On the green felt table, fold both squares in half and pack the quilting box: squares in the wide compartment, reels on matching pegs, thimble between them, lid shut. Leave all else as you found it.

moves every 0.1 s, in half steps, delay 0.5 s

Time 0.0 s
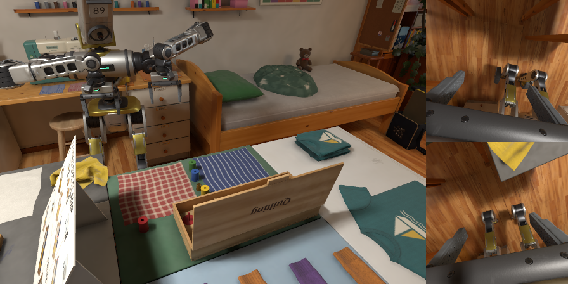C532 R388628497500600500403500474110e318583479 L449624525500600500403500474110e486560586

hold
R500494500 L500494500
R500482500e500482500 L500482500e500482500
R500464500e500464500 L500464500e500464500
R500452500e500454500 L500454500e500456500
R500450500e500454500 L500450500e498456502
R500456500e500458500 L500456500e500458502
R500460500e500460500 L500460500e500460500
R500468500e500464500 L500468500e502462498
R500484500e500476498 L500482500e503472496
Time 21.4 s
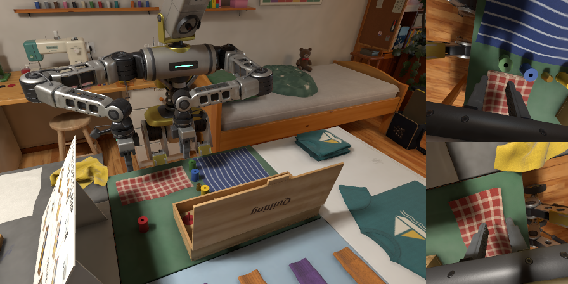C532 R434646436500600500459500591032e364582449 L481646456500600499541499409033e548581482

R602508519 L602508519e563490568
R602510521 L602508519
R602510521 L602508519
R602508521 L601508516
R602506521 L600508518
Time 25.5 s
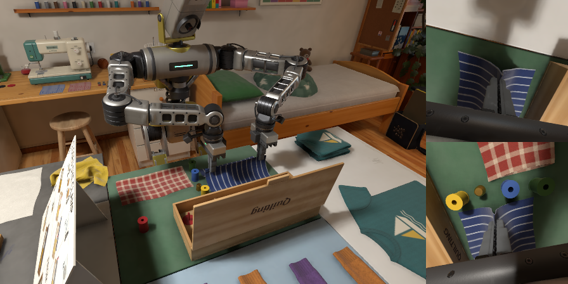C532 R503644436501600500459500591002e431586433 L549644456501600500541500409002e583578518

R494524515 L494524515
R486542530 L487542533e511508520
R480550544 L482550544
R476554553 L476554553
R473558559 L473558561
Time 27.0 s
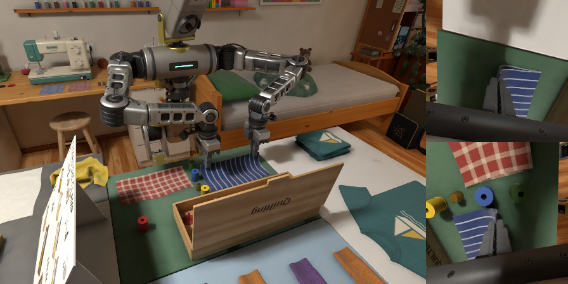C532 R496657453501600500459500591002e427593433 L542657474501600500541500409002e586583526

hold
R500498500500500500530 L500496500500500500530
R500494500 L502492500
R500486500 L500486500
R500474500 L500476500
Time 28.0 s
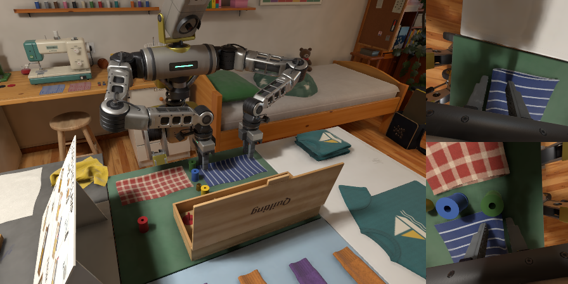C532 R493658459501600500459500591032e426594433 L539658480501600501541500409032e587584529

R407500471498500500506 L407498471498500500506
R401508470498500500500 L403508470e445506401
R401510470 L403510470498500500500e437502404
R403508470498500500500 L403508470496500499500e429508415
R403508470 L402506468e423514420
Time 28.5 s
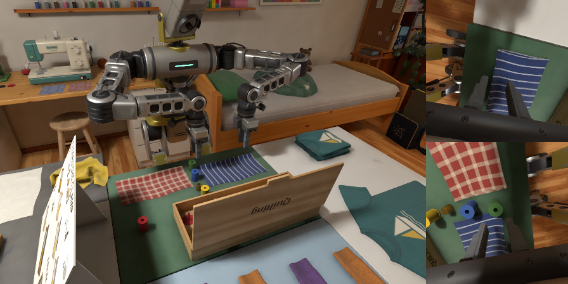C532 R482646455501600499459501591032e414587431 L528646476501600499541499409032e584578519

R403510470498500500500 L401508470498500500500e419514428
R404510468496500499500 L403508470e414508435
R403508470 L403508470496500499500e415512445
R403508470 L403508470e412516453
R402508468498500500500 L403508470e409512461
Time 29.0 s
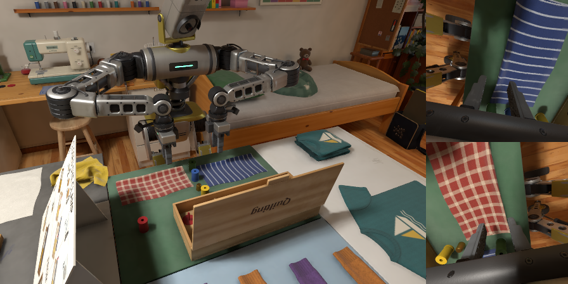C532 R455648447502600498459503591038e383586437 L501648467502600497541497409038e566580494

R409508471 L409508471498502500500
R444504482 L444504482
L483502493498500500500
hold
R502500500
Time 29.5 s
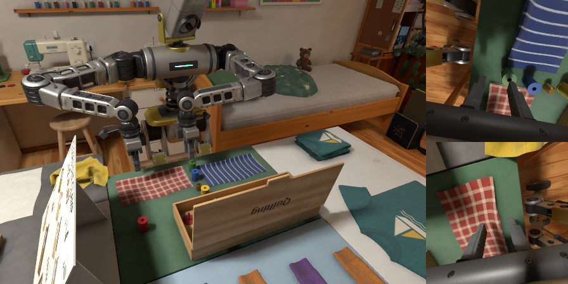C532 R428651438503600495459505591038e357582456 L474650459503600496541495409038e541584480

R500504500 L502504500
R500522498498502502500 L504524499
R499542494 L505544497500500502500
R499546492 L503548496
R499542496 L502540498498500502500
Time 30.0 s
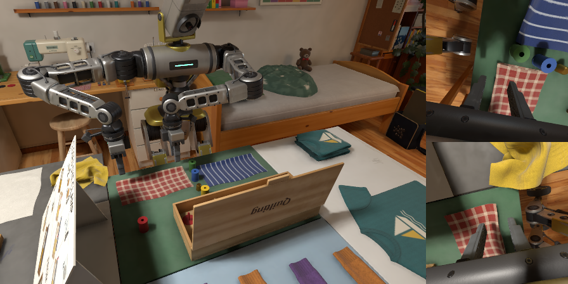C532 R421651436503600495459506591038e353581462 L467651457504600495541494409038e534584477

R500532498 L502532498
R500522498 L500522498
R500512500 L500512500
R500504500500500500481 L500504502500500500481
R503502496 L503500496
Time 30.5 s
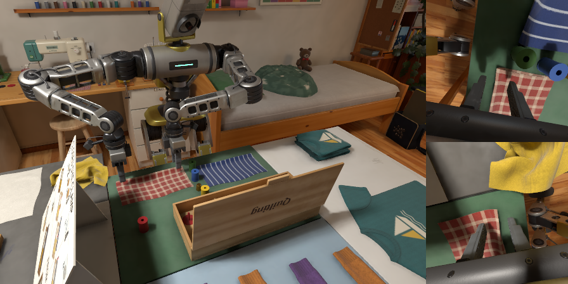C532 R421661435502600494460506591038e355583460 L468660456503600494541494409038e534589478

R505502491498500500463 L503500490500500500480
R506500489 L506500489
R504504488 L505502491
L503502492
hold
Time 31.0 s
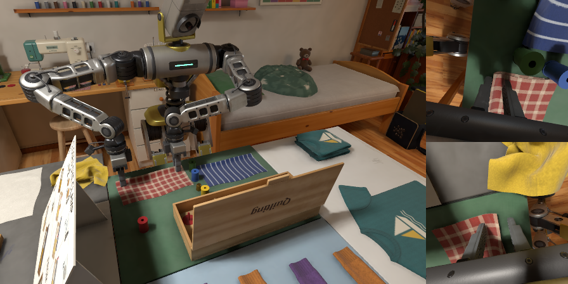C532 R421664434502600494460506591019e355584459 L468664456502600494541493409019e534591478

hold
hold
R507470483 L507466483
R513434466 L515430466
R518418458 L520414458
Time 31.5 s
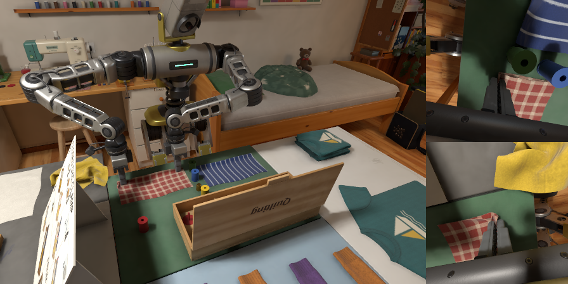C532 R422663433502600493460507591004e356584458 L469663454502600494541493409003e534591478

R520414458 L522416459
R524414457 L524414457
R529414456e527476469 L527414455
R533412454498500500500e533472468 L533414454498500498500e502472500
R539414453496500499500 L539416453496500497500e509458505
R553424457496500497500 L555426457494500497500
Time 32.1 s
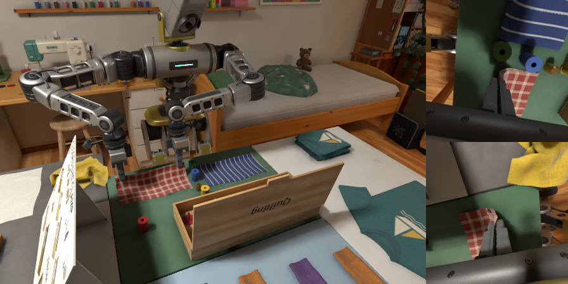C532 R425649426503600493460507591003e358581455 L472649447502600494541493409003e537582478

R570438466495500495500 L570436466494500497500
R588462478491500493500 L588462478492500497500
R600484490491500493500e568484461 L600484490490500497500
R608494495491500493500 L606496495489500494500
R607496497491500491500 L607498497491500495500
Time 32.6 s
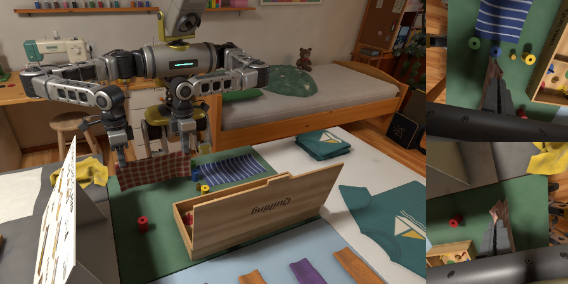C532 R436624412504600492460509591003e369575446 L483623433504600491541490409003e540570479

R605498499489500490500 L607498499491500495500
R605498499489502490500 L605498499491500495500
R607498499491502491500 L607498499489500494500
R607498497491500491500 L607498497489500494500
R606500495489500490500 L606500495489500494500
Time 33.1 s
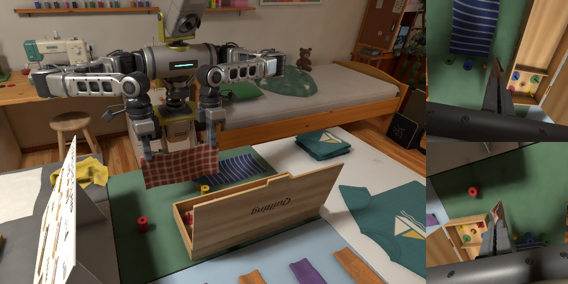C532 R463618409510598484461518590003e388572435 L510618430507598483540481410003e558567489

R605500489489500490500 L605502489489500494500
R596504475489500490500 L598504476487500494500
R588508462488502488500 L589508460487500494500
R576512448486502488500 L574512448485500492500
R563514438485502490500 L565516441483500492500
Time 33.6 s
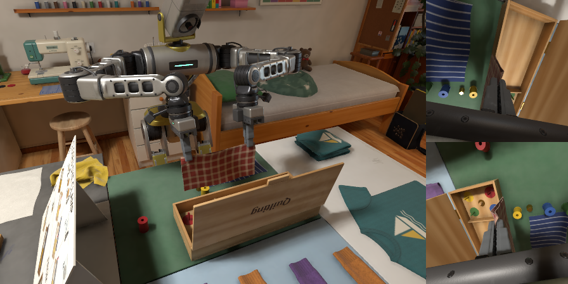C532 R493617408518595476463529588002e412572431 L540617429512595473539470413003e574569504

R556516431485502490500 L556518433483500492500
R552518431483502490500 L552518431485500494500
R546526434485502490500 L546524436485500494500
R536534445487500492500 L538532447487500494500
R521542469491500495500 L520542471492500497500
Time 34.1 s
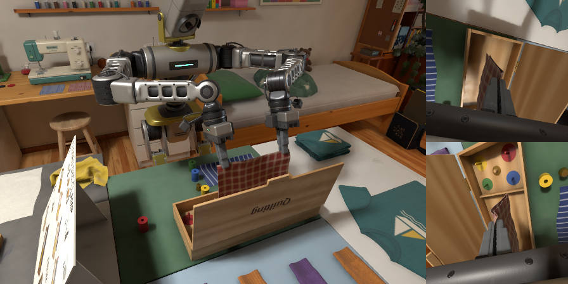C532 R516620397526590465468542585002e431574432 L563620418517590461537457418003e577573508

R503548492496500497500 L503548496e500514500
R490552515506500499500 L489552519504500503500
R481554532516498500500 L483552532513500506500
R477554545526496502500 L479556546523500509500
R474554553532494505500 L476556555529500512500
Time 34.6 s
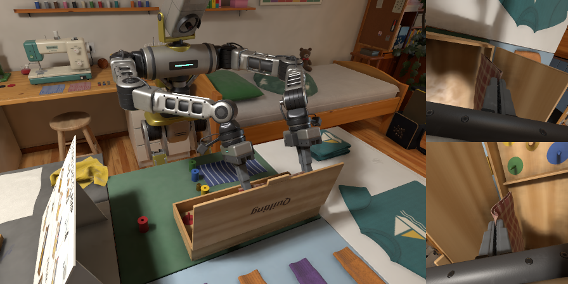C532 R527628383532583455473554580002e443580436 L575628404522584451534446423003e573579502

R476552555536492505500 L476552555532500515500
R478550551535492507500 L476550551532500515500
R480550544533492507500 L479550546532500515500
R482550542533492507500 L482550540530500514500
R483550536531492509500 L483550536531500512500
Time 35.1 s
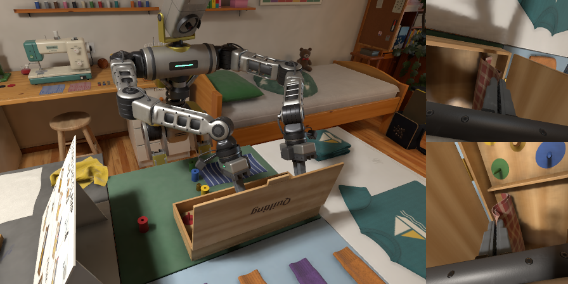C532 R523642392532590471470539587002e438588435 L570643413516592464537460416003e574582503

R486546530527492508500 L488546531527500510500
R491528519518496505500 L493528519515500506500
L497510506506500503500
hold
hold
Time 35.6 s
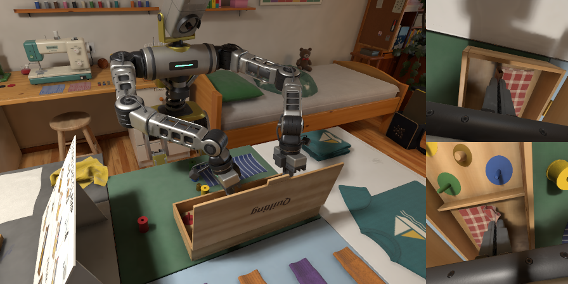C532 R518656404527596503462508592002e440595437 L565657425503600492540492409003e570588500

R500502500500500502514 L500496500500500500515
R500500500 L500492500
R500496500 L502490500
R500484498 L500484498
R501454494 L501456494
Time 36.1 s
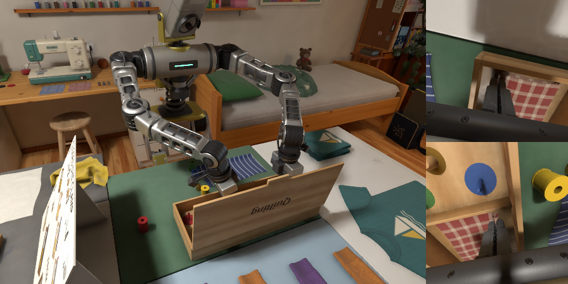C532 R517659407526596511460500592003e442596438 L563660428500600500541500409003e568590498

R503426492 L503428492
R500414502498500500500 L500416502
R493426519497500504500 L491426519498500500500
R477464547495500507500 L477462549
R464502580493500509521 L464500580498500500521
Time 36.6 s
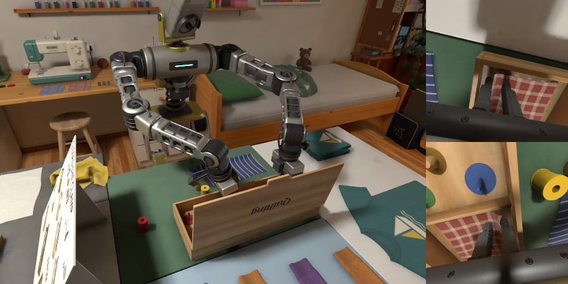C532 R517655406525596511460500591017e442594437 L564655427500600500541500409018e569587498

R456520595492502511500 L456518595
R456522599492502511500 L456522599498500498500
R456524599494500511500 L454522598
R455524601494500511500 L454522598498500500500
R456522599492500513500 L454522598e524502560
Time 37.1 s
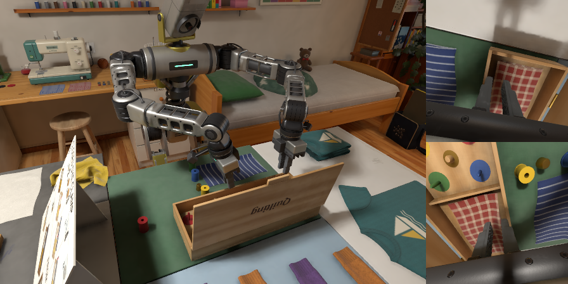C532 R513640413521597507460502591017e432587433 L560641434500600498541498409018e577581507

R456522599492500513500 L454524598498500500500e519500553
R457522599492500511500 L454522598498500500500
R458522595494500511500 L456520593498500500500
R473512561497500508500e516498502 L473512561
R489506521e508494501
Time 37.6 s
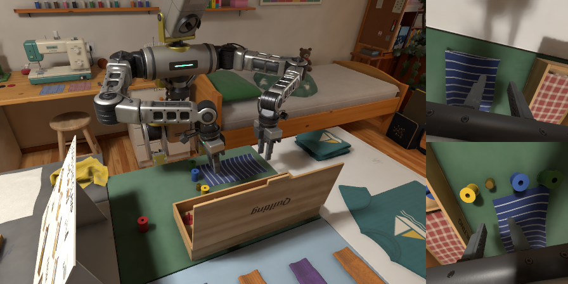C532 R501646440511599500460505592038e423588432 L548646461502600496540495409039e586582525

Re502496500 L498500500
hold
R502498500500500500500
hold
R500510498 L500512498
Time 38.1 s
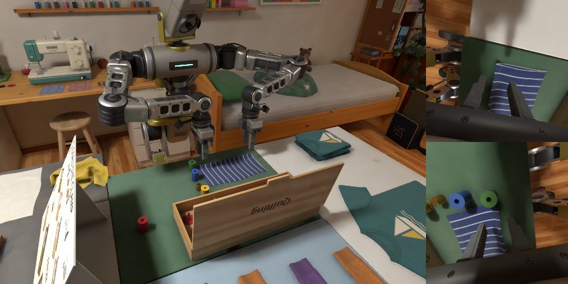C532 R492651462503600493460507591038e426589432 L538651482503600493541493409039e589583535

R501532496 L501534496
R501546496 L503546496
R501544496500498500500 L500544498502500500500
R501536496 L500538498
R500530498 L500530498
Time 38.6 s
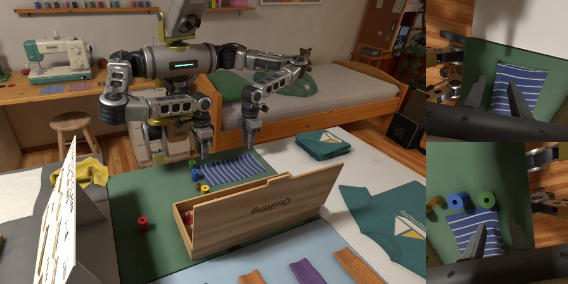C532 R492651462503600494460507591038e426589432 L538651482502600494541493409039e588584534

R500520500 L500520500
hold
R500502498500500500481 L500500498500500500481
R503500494 L503500494
R505500491500500500480 L505500491500500500463
